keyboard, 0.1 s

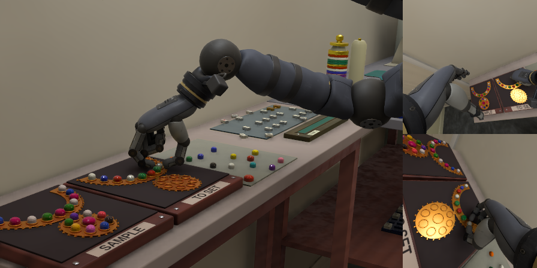R -64 340 1050, 0 100 0, -99 0 -12, 6, tips 17 32 107, 19 59 108, 7 45 63, -10 43 56, -22 42 51. L -75 -6 886, 0 100 0, 95 0 -31, 96, tips 15 12 123, 21 -106 124, 4 -106 125, -13 -107 122, -28 -104 102. Camera 360, 1 25 97, 100 -4 0

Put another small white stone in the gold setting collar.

R> r3 z7 index -1 1 0 middle 0 -1 3 ring 0 -1 2 little 0 -1 1
